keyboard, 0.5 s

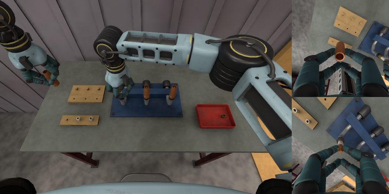R -93 451 319, 0 100 0, 70 0 71, 5, tips 18 -10 130, 19 11 130, -19 6 128, -19 -4 128. L -334 370 316, 0 100 0, 92 0 38, 16, tips 19 15 130, 19 -17 130, -19 -4 127, -19 5 127. Base. Head 0 57. Camera 633, 0 84 55, 100 0 0

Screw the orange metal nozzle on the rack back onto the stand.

R> a19 w1 e61 x5 thumb 0 -1 1 index 0 2 1 middle 0 1 2 ring 0 -2 2 L> x15
